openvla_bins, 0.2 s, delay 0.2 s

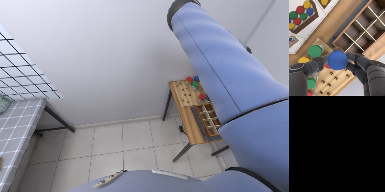R 510 -2 930, 0 61 79, -70 57 -44, 45, tips 0 -34 176, 15 33 178, -15 34 178. Base. Camera 889, 0 -61 -79

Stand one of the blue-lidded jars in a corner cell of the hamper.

130 138 125 127 128 128 51 128 128 128 128 128 128 128 128 128 128 128 128
